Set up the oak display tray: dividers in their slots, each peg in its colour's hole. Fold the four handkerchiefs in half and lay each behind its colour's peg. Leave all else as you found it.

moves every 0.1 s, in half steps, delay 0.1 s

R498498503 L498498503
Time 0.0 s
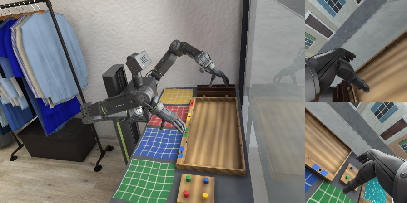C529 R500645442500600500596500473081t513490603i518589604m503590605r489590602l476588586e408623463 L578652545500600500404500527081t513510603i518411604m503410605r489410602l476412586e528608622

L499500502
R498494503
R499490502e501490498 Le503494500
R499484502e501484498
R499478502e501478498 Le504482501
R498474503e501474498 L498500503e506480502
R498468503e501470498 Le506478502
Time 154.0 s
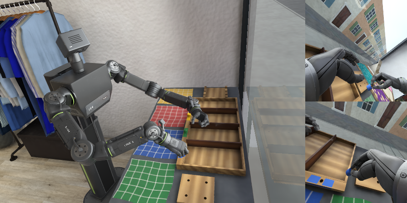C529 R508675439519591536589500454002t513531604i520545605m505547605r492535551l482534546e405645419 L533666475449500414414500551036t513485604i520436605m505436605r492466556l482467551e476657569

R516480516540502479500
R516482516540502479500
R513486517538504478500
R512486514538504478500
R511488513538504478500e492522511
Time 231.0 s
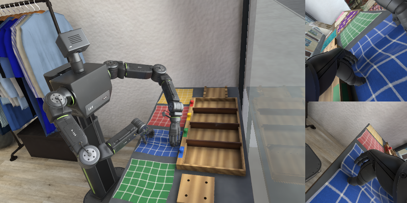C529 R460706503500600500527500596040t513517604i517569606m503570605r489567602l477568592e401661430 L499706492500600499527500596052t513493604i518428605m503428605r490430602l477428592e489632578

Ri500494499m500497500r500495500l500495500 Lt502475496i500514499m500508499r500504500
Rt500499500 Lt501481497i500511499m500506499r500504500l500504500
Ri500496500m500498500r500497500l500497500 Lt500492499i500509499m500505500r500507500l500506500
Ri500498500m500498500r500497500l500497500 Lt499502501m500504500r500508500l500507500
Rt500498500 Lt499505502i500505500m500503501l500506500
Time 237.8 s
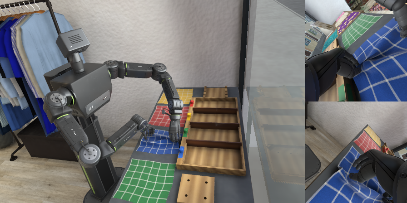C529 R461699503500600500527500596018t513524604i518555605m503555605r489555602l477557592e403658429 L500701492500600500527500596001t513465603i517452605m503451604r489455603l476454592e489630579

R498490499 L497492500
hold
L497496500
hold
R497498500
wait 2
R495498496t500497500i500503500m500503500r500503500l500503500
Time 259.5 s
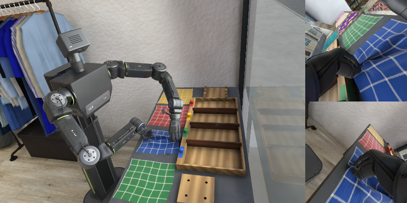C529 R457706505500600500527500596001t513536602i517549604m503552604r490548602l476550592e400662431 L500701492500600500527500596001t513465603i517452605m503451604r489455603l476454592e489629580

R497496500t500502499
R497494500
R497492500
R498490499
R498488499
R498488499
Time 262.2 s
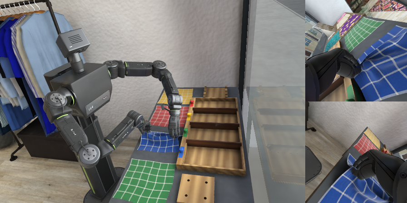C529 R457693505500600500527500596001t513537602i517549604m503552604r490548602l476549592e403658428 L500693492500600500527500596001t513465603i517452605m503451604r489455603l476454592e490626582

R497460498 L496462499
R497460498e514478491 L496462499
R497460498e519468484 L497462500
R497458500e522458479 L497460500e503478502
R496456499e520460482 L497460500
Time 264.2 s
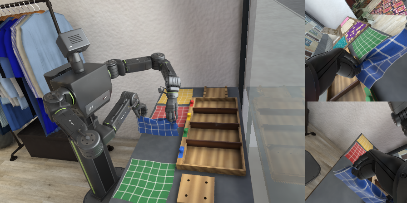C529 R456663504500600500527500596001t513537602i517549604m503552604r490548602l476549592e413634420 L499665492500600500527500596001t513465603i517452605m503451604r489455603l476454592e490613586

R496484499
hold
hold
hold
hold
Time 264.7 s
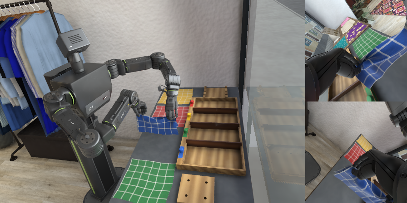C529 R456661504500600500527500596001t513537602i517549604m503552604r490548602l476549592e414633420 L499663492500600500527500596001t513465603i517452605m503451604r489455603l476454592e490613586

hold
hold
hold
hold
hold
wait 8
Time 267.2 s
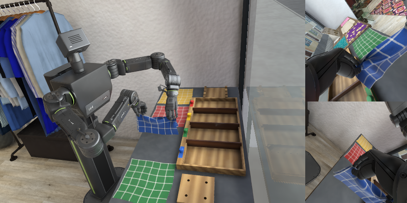C529 R456661504500600500527500596001t513537602i517549604m503552604r490548602l476549592e414633420 L499663492500600500527500596001t513465603i517452605m503451604r489455603l476454592e490613586

hold
hold
hold
hold
B503501500
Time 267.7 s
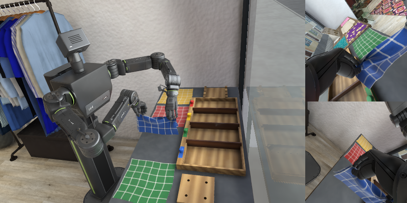C529 R456661504500600500527500596001t513537602i517549604m503552604r490548602l476549592e414633420 L499663492500600500527500596001t513465603i517452605m503451604r489455603l476454592e490613586

B510503500
B519507500
B528510501
R506502499500500500500 B536513501
B544516501
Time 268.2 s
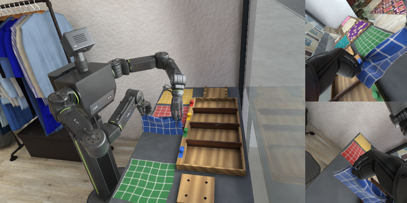C529 R467661502500600500527500596001t513537602i517549604m503552604r490548602l476549592e426633418 L511663490500600500527500596001t513465603i517452605m503451604r489455603l476454592e502613583

B549518501
B552519501
B554519501
B554519501
B552519501
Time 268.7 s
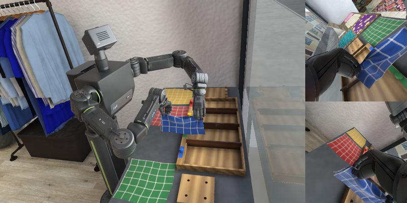C529 R497661497500600500527500596001t513537602i517549604m503552604r490548602l476549592e455633412 L540663485500600500526500596001t513465603i517452605m503451604r489455603l476454592e531613578

B548518501
B542515501
B535513501
B527510501
B518506500
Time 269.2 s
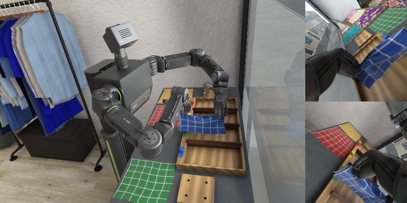C529 R519661493500600500526500596001t513537602i517549604m503552604r490548602l476549592e477633409 L563663481500600500526500597001t513465603i517452605m503451604r489455603l476454592e553613575

B509503500
hold
hold
R497498500
hold
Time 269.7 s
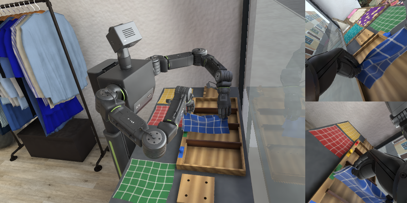C529 R521661493500600500526500596001t513537602i517549604m503552604r490548602l476549592e480633408 L564663481500600500526500597001t513465603i517452605m503451604r489455603l476454592e555613575

hold
hold
hold
hold
hold
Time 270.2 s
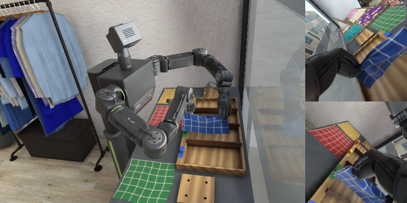C529 R521661493500600500526500596001t513537602i517549604m503552604r490548602l476549592e480633408 L565663481500600500526500597001t513465603i517452605m503451604r489455603l476454592e555613575

hold
hold
hold
hold
hold
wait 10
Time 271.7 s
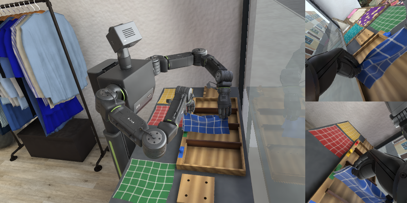C529 R521661493500600500526500596001t513537602i517549604m503552604r490548602l476549592e480633408 L565663481500600500526500597001t513465603i517452605m503451604r489455603l476454592e555613574

hold
hold
hold
hold
hold
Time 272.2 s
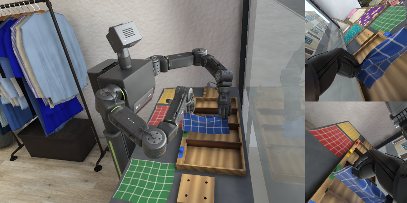C529 R521661493500600500526500596001t513537602i517549604m503552604r490548602l476549592e480633408 L565663481500600500526500597001t513465603i517452605m503451604r489455603l476454592e555613574

hold
R505500496 L505498496
R514500495 L514498495
R520500492 L521500491
R524500490 L525500489
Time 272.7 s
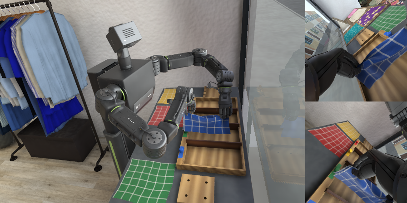C529 R523661492500600500526500596001t513537602i517549604m503552604r490548602l476549592e480633408 L567663480500600500526500597001t513465603i517452605m503451604r489455603l476454592e556613573

R524502490 L527502487
R524504488 L527502487
R521506488 L524504488
R519506487 L522504486
R515508489501502498500 L517506487500502497500
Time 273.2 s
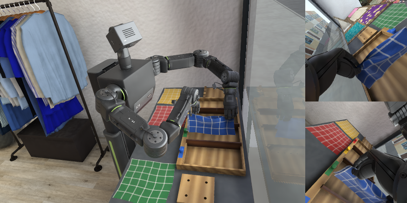C529 R528662490500600500526500597001t513537602i517549604m503552604r490548602l476549592e481633409 L572664478500600500526500597001t513465603i517452605m503451604r489455603l476454592e557614569

R511510488 L511508485
R504514488 L502512487
R498520486 L498518486500500500500
R494526484 L494526484
R491532481 L492530480
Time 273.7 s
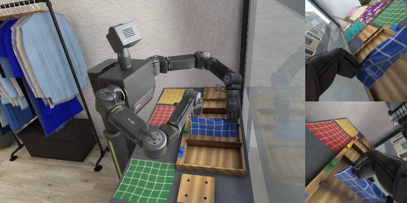C529 R530665488500600501527499596001t513537602i517549604m503552604r490548602l476549592e479635408 L574667475500600500527500596001t513465603i517452605m503451604r489455603l476454592e557616566

R492532477 L492530477501500498500
R490528473503500500500 L490526476
R489522470506500499500 L488520472505500496500
R487516466507500497500 L488514469508500496500e506496457
R485512462510500497500 L487510463510500497500e506490450
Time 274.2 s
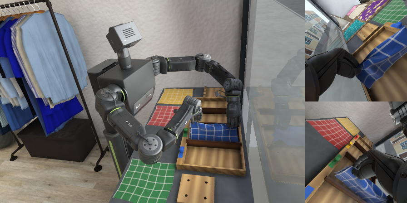C529 R528671482501600503527497596001t513537602i517549604m503552604r490548602l476549592e474638405 L573673470501600502527497596001t513465603i517452605m503451604r489455603l476454592e558618561

R485512459510500497500 L486508461510500497500
R486512458510500497500 L486508461511500495500
R486514461511500498500 L485510462512500497500
R486516461511500498500 L487512463512500497500
R486516461512500497500 L489512465511500495500
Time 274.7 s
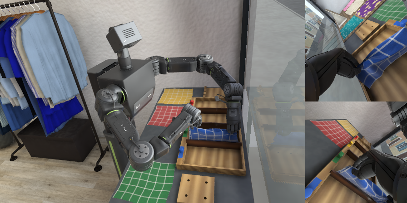C529 R526673475503599510527490596001t513537602i517549604m503552604r490548602l476549592e465641400 L570675463503599510527489596001t513465603i517452605m503451604r489455603l476454592e558616550

R486518461511500495500 L489514465511500495500
R487518463511500495500 L487516466511500495500
R489520465510500497500 L486516468510500497500
R487522466511500498500 L488518469510500497500
R489522467511500498500 L489518470510500497500
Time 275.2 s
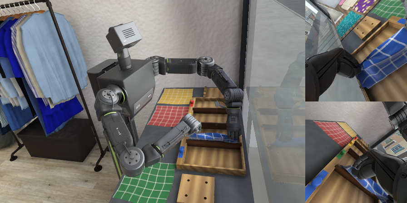C529 R524678466505598519527481594001t513537602i517549604m503552604r490548602l476549592e456644397 L568679455505598518527481594001t513465603i517452605m503451604r489455603l476454592e558617541

R489524470510500497500 L490520473511500495500
R491524471510500497500 L490522476511500495500
R490526473510500497500 L489524477510500497500
R490528476510500497500 L491524479510500497500
R492528477510500497500 L492524480508500496500
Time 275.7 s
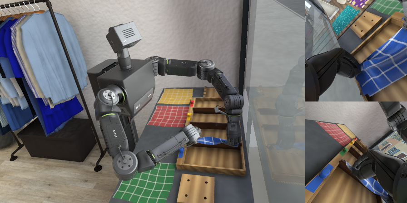C529 R522682461507597525526474593001t513537602i517549604m503552604r490548602l476549592e449646396 L567683451507597525526474593001t513465603i517452605m503451604r489455603l476454592e556618532

R492528480510500497500 L494524481508500496500
R492526480507500497500e483506500 L493526483508500496500
R491526481507500497500 L493524483507500497500
R493524483 L493524485
R493524485504500498500 L493522485504500498500
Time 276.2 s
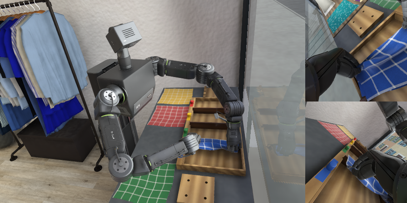C529 R521688457509595530526469591001t513537602i517549604m503552604r490548602l476549592e445648396 L566688447509595530526469591001t513465603i517452605m503451604r489455603l476454592e553621524

R494522488503500500500 L494520488504500498500
R494522488503500500500 L495520489
R495520489503500500500 L495518489503500500500
R495518489 L494518491
R497516490501500498500 L496514492501500498500
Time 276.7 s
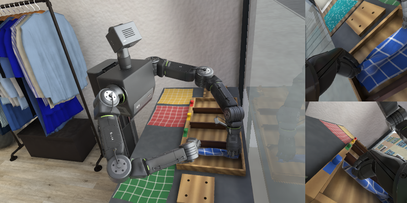C529 R520692454509594532525466591001t513537602i517549604m503552604r490548602l476549592e443650397 L565692444509594532526466591001t513465603i517452605m503451604r489455603l476454592e551623520

L496510495501500498500
R498506499
hold
hold
hold
hold
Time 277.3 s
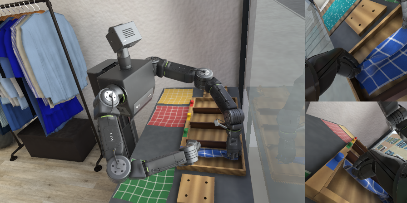C529 R520694454509594533525466591001t513537602i517549604m503552604r490548602l476549592e443651397 L565694443510594533525466590001t513465603i517452605m503451604r489455603l476454592e550624518

hold
R499498504
L499498504
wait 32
R497500500 L497500500
R497502498 L497502498
R496504495 L496506495
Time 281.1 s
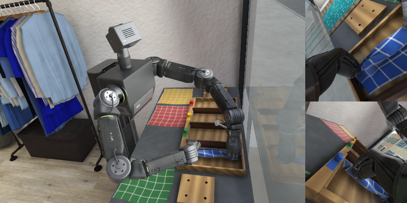C529 R520694454509594533525466591001t513537602i517549604m503552604r490548602l476549592e442651397 L565694443510594533525466590001t513465603i517452605m503451604r489455603l476454592e550624518

R496506492 L496506492
R496508492 L495508489
R497508490 L495508489
R497510490 L495510489
R497510490 L495512489
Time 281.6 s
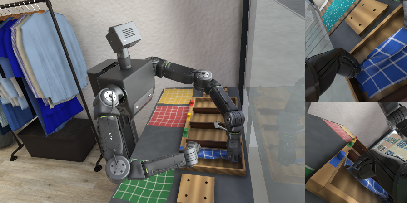C529 R519696452509594533525466591001t513537602i517549604m503552604r490548602l476549592e442651397 L564696441509594533525466590001t513465603i517452605m503451604r489455603l476454592e548626515

R494510491500500500500 L494512491
R494510491 L494512491
R496512492 L494512491
R496512492 L496512492
R496512495 L496512492
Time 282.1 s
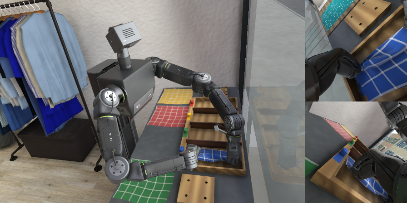C529 R519698449509594533525466590001t513537602i517549604m503552604r490548602l476549592e441652398 L564699439509594533525466590001t513465603i517452605m503451604r489455603l476454592e545628512

R496510495 L496512492
R498508496 L496510495
R498508496 L497508498
hold
R499502502
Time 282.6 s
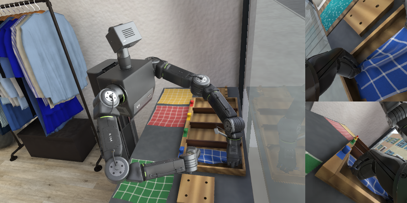C529 R518700448509594533525466591001t513537602i517549604m503552604r490548602l476549592e440652398 L563701437510594533525466590000t513465603i517452605m503452604r489455603l476454592e543629510

L499500502
hold
hold
Lr500501500
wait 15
R499496502t501500500i500499500r500501500l500501500 Lt500498499i500502499m500499500r500498500l500499500
Rt500493502i500504501m500503501r500505500l500506500 L498498503t500505501i501497500m500495501r500492500l500494500
R499494502t499486502i500508501m500506501r500509500l500509500 L498496503t500513502i501491501m500490501r500489500l500491500
R499492502t499485502i500509501r500509500 Lt500514501i500490501r501492499l500489500
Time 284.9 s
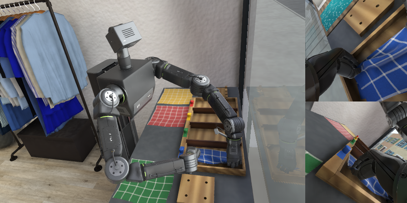C529 R518700448509594533525466591007t513533603i517551605m503554605r490551602l476552592e440652398 L563701437510594533525466591004t513467603i518450605m503451604r489452602l476451592e543629510

R499492502r500507500l501507500 L499496502m500490501r500492500l500491500
R500492500 L497494500i500497500m500490501r500494500
R500494500m500501500l500502500 L497492500m500490501
R500494500t500498500i500501500m500501500r500501500l500501500 L496492499m500490501l501498500
R498492499t500498500i500502500m500502500r500502500l500502500 L495490496t500502501i500498500m500489501r500498500l501497500
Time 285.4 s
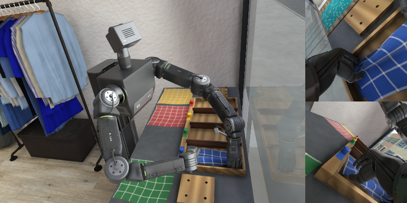C529 R519699448509594533525466591025t512520605i517559606m503559605r490559602l477561592e440652398 L564700437510594533525466591025t513480604i518441605m504443605r490441602l476440592e544629510

R497486498 L494486495t500503501m500489501r500497500l500497500
R496482495t500497500i500503500m500503500r500503500l500503500 L493480493t500504500i500496500m500488500r500496500l500497500e497486488
R496478495i500502500m500502500r500501500 L493476493t500502500i500498500r500498500
R496474495t500495500i500505500m500505500r500504500l500505500 L493472493t500504500i500496500m499487500r500496500l500496500
R498472496t500498500i500502500m500502500r500501500l500502500 L495470494t500502500i500498500m499489501r500498500l500497500
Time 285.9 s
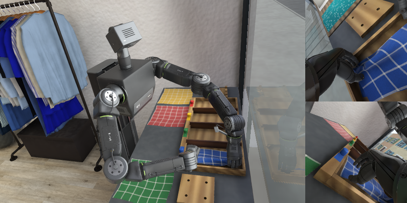C529 R518696447509594533525466591032t512517605i517562606m503562605r490562602l477564592e440650397 L563697436510594533525466591034t513484605i518438605m504435604r490437602l477436592e544626510

R498470499496500502500t500495500i500504500m500504500r500505500l500504500 L495468496496500502500t500504500i500496500m499489500r500496500l500496500
R499468502493500503500t500498500i500501500m500502500r500502500l500501500 L496464502492500504500i500497500m500501500
R496466505488500503500t501496500i500504500m500504500r500505500l500504500e508474486 L496462505488500503500t500504500i500496500m501505500r500496500l500496500
R497466508488500503500t501498500i500502500m500502500r500502500l500502500 L497462508485500504500t500504500i500496500m501504501r500496500l500496500
R495466506485500504500t500496500i500504500m500504500r500504500l500504500 L494464508485500504500t500504500m500502500
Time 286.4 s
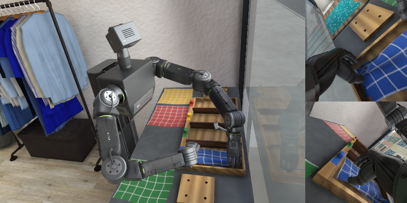C529 R518690447508595529526470592043t513512605i518567606m503567606r489568602l477570592e440646394 L563691435508595529526470592045t513489605i518432605m503429605r489432602l477430592e547623513

R496466505486500505500t500498500i500502500m500502500r500501500l500501500 L494464508486500505500i500498500m500499500r500498500l500498500
R496468505485500504500t500496500i500503500m500503500r500503500l500503500 L494466508486500505500t500503500i500498500r500498500
R497468508488500503500t500498500 L493466510488500503500t500503500i500497500m500498500r500497500l500498500
R496470509488500503500t500497500i500503500m500503500r500503500l500503499 L493468510488500503500
R496472509489500502500 L493470510488500503500t500502500i500498500m500498500r500498500l500498500e515486528
